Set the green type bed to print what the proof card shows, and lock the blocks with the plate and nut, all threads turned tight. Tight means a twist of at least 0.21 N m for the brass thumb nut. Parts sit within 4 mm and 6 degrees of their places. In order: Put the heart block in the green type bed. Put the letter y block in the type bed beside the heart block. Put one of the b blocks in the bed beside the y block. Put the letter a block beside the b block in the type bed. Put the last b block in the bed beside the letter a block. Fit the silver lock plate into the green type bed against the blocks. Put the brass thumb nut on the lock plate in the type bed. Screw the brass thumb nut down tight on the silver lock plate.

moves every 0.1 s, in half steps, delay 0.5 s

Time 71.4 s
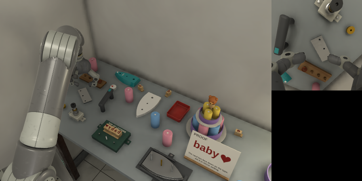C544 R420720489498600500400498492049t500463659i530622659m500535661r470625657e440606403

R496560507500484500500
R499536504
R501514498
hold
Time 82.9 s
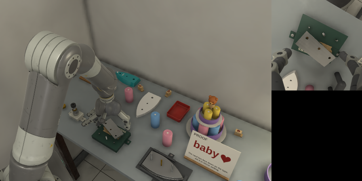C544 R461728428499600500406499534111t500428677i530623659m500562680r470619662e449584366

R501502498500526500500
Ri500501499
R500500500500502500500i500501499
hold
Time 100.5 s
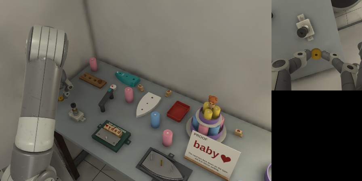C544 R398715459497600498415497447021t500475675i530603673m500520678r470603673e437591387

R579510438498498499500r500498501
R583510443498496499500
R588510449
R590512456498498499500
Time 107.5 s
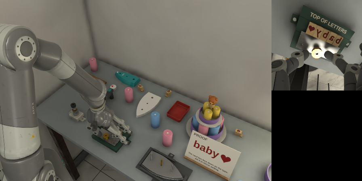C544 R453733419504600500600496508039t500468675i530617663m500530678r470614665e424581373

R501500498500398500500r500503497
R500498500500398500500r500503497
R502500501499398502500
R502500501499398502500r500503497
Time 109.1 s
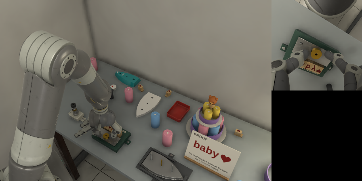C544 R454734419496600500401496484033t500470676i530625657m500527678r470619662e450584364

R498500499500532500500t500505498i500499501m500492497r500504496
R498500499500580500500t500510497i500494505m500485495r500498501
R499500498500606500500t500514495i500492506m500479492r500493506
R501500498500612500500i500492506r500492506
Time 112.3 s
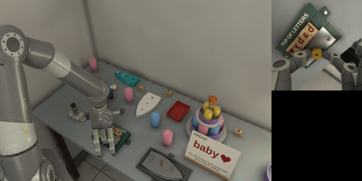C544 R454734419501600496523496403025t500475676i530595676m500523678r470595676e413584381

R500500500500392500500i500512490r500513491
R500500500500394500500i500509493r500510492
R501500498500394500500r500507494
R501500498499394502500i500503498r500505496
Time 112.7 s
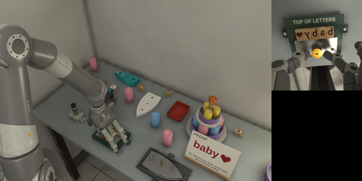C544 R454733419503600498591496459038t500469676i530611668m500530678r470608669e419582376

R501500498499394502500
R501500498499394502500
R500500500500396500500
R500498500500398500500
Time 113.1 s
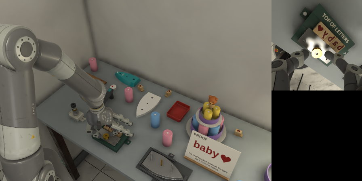C544 R454733419504600501592496539039t500468676i530624658m500530678r470622659e425580372

R500498500499400502500
R502500501499398502500
R502502501500396500500
R500500500502394501500
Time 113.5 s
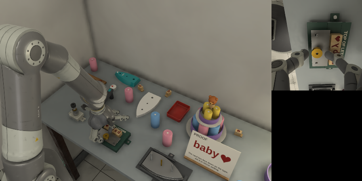C544 R454733419502600503543497590039t500468676i530625657m500530678r470625657e431580369

R500500500499394502500
R502502499499392502500
R502506501500392500500e526508497
R500506500500394500500t500505500m500495500
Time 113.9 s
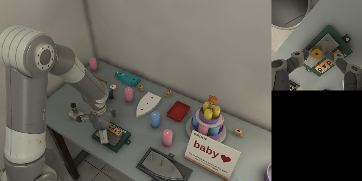C544 R454733419499600503467497594039t500468676i530625657m500530678r470625657e438580366

R498508501500394500500
R502506501500410500500
R500504500500452500500t500505500m500495500
Rt500504500m500495500
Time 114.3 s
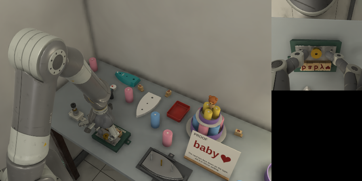C544 R454733419497600502408496540039t500468676i530625657m500530678r470625657e444582365

Rt500502499m500496499
Rt500507498i500497503m500491497r500497503
R500500500500520500500t500512495i500493506m500483493r500493506
R500500500500564500500i500491508m500483493r500491507
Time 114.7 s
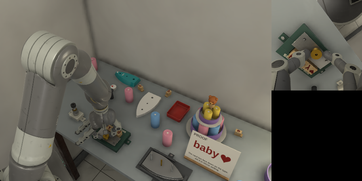C544 R454735419497600499405496470030t500473676i530625657m500526678r470625657e450584365

R501498498500602500500t500512496i500492506r500492506
R499498498500612500500t500512496i500492506m500483493r500492506
R499498498500612500500t500513496i500493505m500481493r500492505
R499498498500610500500i500497502r500492505
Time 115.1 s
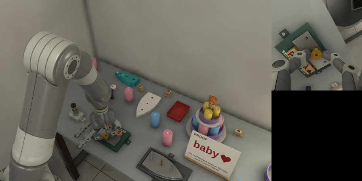C544 R454735419497600499403497475023t500475675i530622659m500521677r470622659e449584365

R499498498500608500500r500492505
R499498498500606500500r500492505
R499498498500606500500r500492505
R498498499500606500500r500493504
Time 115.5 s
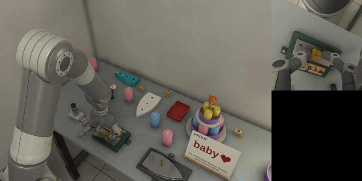C544 R454735419497600502415496552022t500476675i530609670m500521677r470612667e443582366

R498498499500606500500
R498498499500606500500
R498498499498606499500e461500518
R498498499498608499500
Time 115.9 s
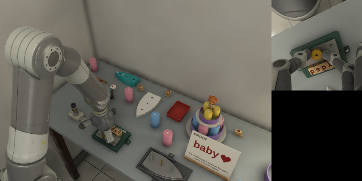C544 R454735419499600504470496595022t500476675i530605672m500521677r470603672e437581368

R498498499500610500500
R498498499500610500500
R498498499500610500500
R498498499500612500500
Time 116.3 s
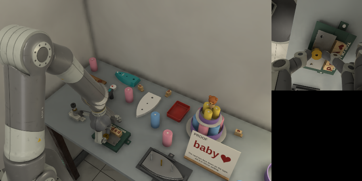C544 R454735419502600503558496581022t500476675i530605672m500521677r470598675e430581372

R498498499498614499500
R500498500498616499500
R500498500500618500500
R500498500501618498500e458512523
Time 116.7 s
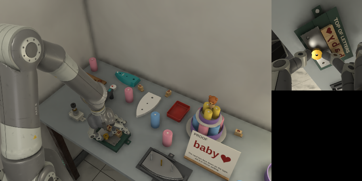C544 R454735419503600501598497521022t500476675i530605672m500521677r470598675e423582375

R500498500501618498500
R500498500500602500500t500508497i500502499m500487495r500499500
R500496500500556500500t500502499i500501500m500497499r500499500
R500494500500502500500t500499500m500501500r500501500
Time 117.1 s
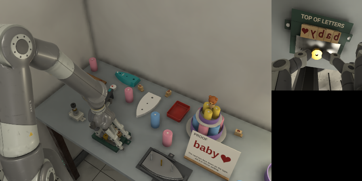C544 R454735419502600497579497438022t500476675i530605672m500521677r470598675e416584380

R498494499500446500500t500498500m500502500r500501500
R498492499500408500500t500497500m500503500
R501492498500394500500t500495500i500503498m500505500r500503498
R501492498500392500500t500494500i500508494m500506500r500514492
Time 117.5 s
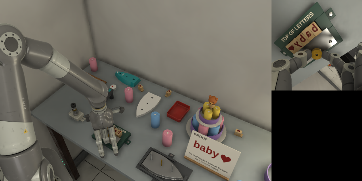C544 R454735419500600496510496401022t500476675i530606672m500521677r470597675e409586384

R501496498500392500500i500514490r500520487
R500498500500394500500i500512492m500502500r500519487
R500500500500394500500
R501500498499392502500i500506495r500509493
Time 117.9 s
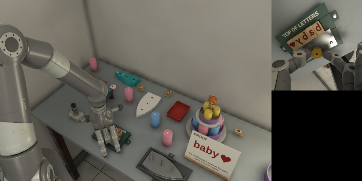C544 R454734419502600497554497416029t500473675i530605672m500525678r470598675e413583379

R501500498499394502500i500508493r500505496
R501500498500394500500i500507494r500504496
R498500499500394500500
R500500500500394500500
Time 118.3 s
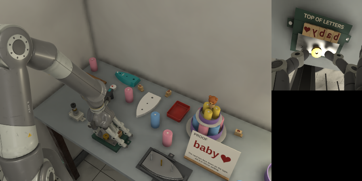C544 R454733419504600500598496482039t500468676i530615665m500530678r470617664e420581375

R502500499500396500500i500501499
R501498498499398502500
R500498500499400502500
R502500501500398500500
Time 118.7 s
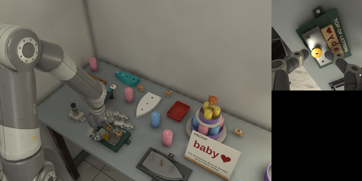C544 R453733419503600502573496568039t500468676i530623658m500530678r470624658e426580371

R502500501500396500500
R500500500500394500500
R500500500499394502500e524504495
R500502500499394502500
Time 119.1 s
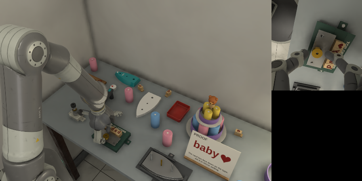C544 R454733419500600504502496600039t500468676i530624657m500530678r470624657e433580368

R500504500500394500500
R502506501500392500500t500504500m500496500
R502508501500392500500m500495500
R500508500500402500500t500504500
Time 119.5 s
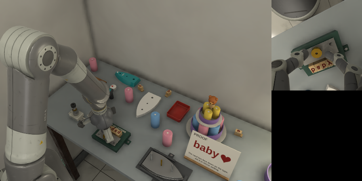C544 R454733419498600503429497571039t500468676i530624657m500530678r470625657e439581366

R499504502500440500500t500504500m500495500
R500502500500480500500t500504500m500495500
Rt500504500
Rt500501500m500497499
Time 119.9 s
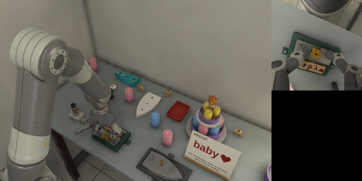C544 R454734419497600500400497495034t500470676i530624657m500527678r470625657e446582366

R500500500500510500500t500506498i500495504m500489496r500495504
R498500499500550500500t500511496i500493506m500481493r500493506
R499500498500594500500t500513495i500492506m500479492r500492506
R501498498500612500500t500514495i500492506m500480492r500492506
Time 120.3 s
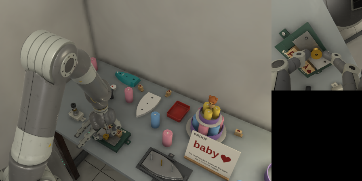C544 R454735419497600499405497469027t500473676i530624657m500523678r470625657e448583365

R501498498500612500500i500492506r500492506
R501498498500610500500i500492505r500492505
R501498498500608500500t500513496i500492505r500492505
R499498498500606500500i500492505r500492505
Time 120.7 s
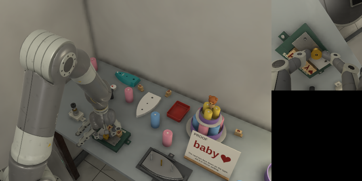C544 R454735419497600500400497495023t500475675i530620661m500520677r470620661e445583366

R499498498500606500500i500492505r500492505
R499498498500608500500i500492505r500492504
R499498498500608500500i500491504r500492504e460498515
R499498498498606499500i500493503r500493504
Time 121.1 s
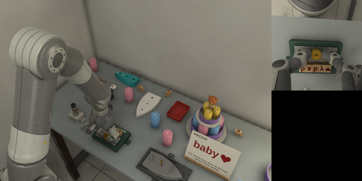C544 R454735419498600503438496578022t500476675i530609669m500520677r470609668e439581368

R498498499498606499500
R498498499500608500500
R498498499501610498500
R498498499498610499500
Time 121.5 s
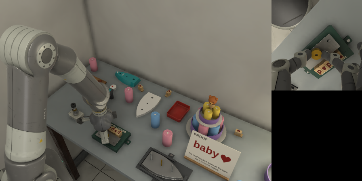C544 R454735419500600504515496599022t500476675i530599674m500521677r470600673e432581371

R498498499500612500500
R498498499500616500500
R498498499500618500500
R498498499500618500500
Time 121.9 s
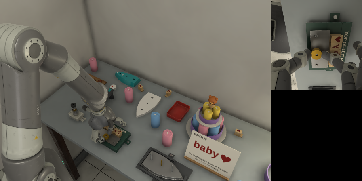C544 R454735419503600502583496556022t500476675i530595676m500521677r470595676e425581374

R498498499498616499500
R498498499498616499500
R498498499500618500500
R498498499500610500500t500509497m500484495
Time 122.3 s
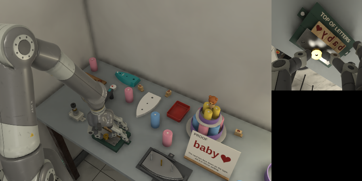C544 R454735419503600499598497482022t500476675i530595676m500521677r470595676e417583378

R500496500500568500500t500503499m500495498
R499496502500514500500t500499500m500501500
R498494499500456500500t500498500m500502500
R498492499500412500500t500497500m500503500
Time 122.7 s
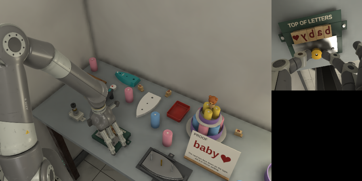C544 R454735419501600496548496412022t500476675i530595676m500521677r470595676e410586383

R500492500500394500500t500496500m500503500
R501492498500392500500t500495500i500514493m500506500r500514492
R500494500500394500500i500517491m500505500r500522487
R499498498500394500500t500497500i500517490r500523485
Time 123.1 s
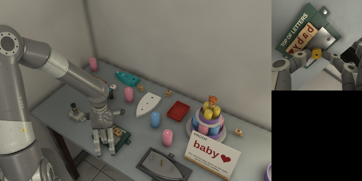C544 R454734419500600496522496403026t500474676i530595676m500523678r470595676e408586384

R499500498500392500500i500516489r500516489
R500500500500392500500i500513490r500510492
R501500498499394502500i500509492
R501500498499394502500r500502498
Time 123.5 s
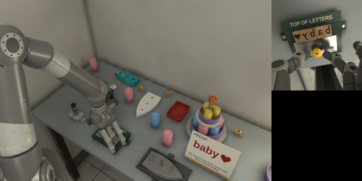C544 R454733419503600498581496441034t500470676i530602673m500528678r470601673e415582378

R502500501500394500500i500505496r500503497
R500500500500394500500i500505496r500504496
R501500498499396502500e525498486
R502498499499398502500i500503497r500504496
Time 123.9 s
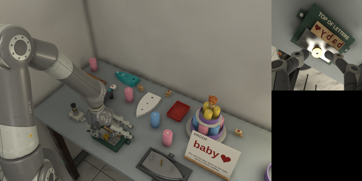C544 R453733419504600500598496520038t500468676i530622660m500530678r470623659e422581374

R500498500500398500500r500503497
R500500500500398500500
R500500500499396502500
R502500501499394502500
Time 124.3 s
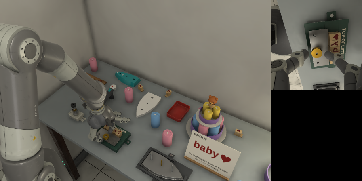C544 R453733419503600503552496585039t500468676i530623659m500530678r470622660e428580370

R502500501500394500500r500503497
R500500500500394500500
R500504500499394502500
R502508501499394502500t500502500m500497500r500505496
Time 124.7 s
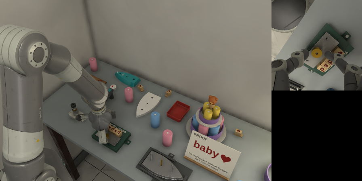C544 R454733419500600503477497597039t500468676i530625657m500530678r470621660e434580368

R502508501502392501500t500505500m500495500
R498508499502396501500m500495500e523508500
R498504499500430500500t500504500m500495500
R499502502500474500500t500504500m500495500
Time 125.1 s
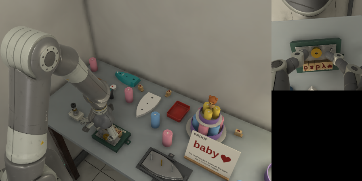C544 R454733419497600502413497549039t500468676i530625657m500530678r470620661e441581366

R500500500t500502500i500499501m500497499
Rt500506498i500495504m500491497r500497503
R500500500500504500500t500511496i500493506m500483493r500493506
R500500500500540500500t500513495i500492506m500481492r500493506
